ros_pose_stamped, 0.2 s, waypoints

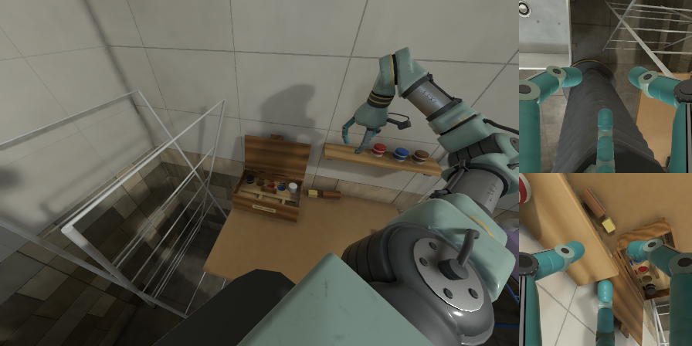R 290 -645 384, 8 -9 -99, 36 93 -6, 50, tips 0 -33 146, 29 17 146, -29 16 147. L 331 298 516, 26 0 -97, 91 -34 24, 55, tips 0 35 147, 30 -18 147, -31 -18 147. Base. Head -38 42. Camera 89 -53 719, 58 -46 -67, -61 -79 0
right_pose: {position: {x: 0.2904, y: -0.6453, z: 0.3840}, orientation: {x: 0.182, y: 0.982, z: -0.037, w: 0.047}}
right_gripper: {position: 0.0499}
right_thumb: {thumb_x: 0.0000, thumb_y: -0.0329, thumb_z: 0.1461}
right_index: {index_x: 0.0286, index_y: 0.0166, index_z: 0.1464}
right_middle: {middle_x: -0.0287, middle_y: 0.0161, middle_z: 0.1466}
left_pose: {position: {x: 0.3315, y: 0.2981, z: 0.5155}, orientation: {x: 0.812, y: 0.568, z: 0.106, w: 0.074}}
left_gripper: {position: 0.0546}
left_thumb: {thumb_x: 0.0000, thumb_y: 0.0352, thumb_z: 0.1467}
left_index: {index_x: 0.0302, index_y: -0.0181, index_z: 0.1465}
left_middle: {middle_x: -0.0307, middle_y: -0.0179, middle_z: 0.1467}
base: {forward: 0.0000, left: 0.0000, turn_left: 0.000}
head: {pan: -0.662, tilt: 0.735}

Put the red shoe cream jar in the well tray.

right_pose: {position: {x: 0.2653, y: -0.6948, z: 0.3882}, orientation: {x: 0.199, y: 0.978, z: -0.041, w: 0.044}}
right_gripper: {position: 0.0501}
right_index: {index_x: 0.0287, index_y: 0.0167, index_z: 0.1463}
right_middle: {middle_x: -0.0280, middle_y: 0.0157, middle_z: 0.1465}
left_pose: {position: {x: 0.3314, y: 0.2980, z: 0.5156}, orientation: {x: 0.812, y: 0.569, z: 0.106, w: 0.075}}
left_gripper: {position: 0.0550}
left_thumb: {thumb_x: 0.0000, thumb_y: 0.0353, thumb_z: 0.1467}
left_index: {index_x: 0.0300, index_y: -0.0181, index_z: 0.1465}
left_middle: {middle_x: -0.0310, middle_y: -0.0181, middle_z: 0.1466}
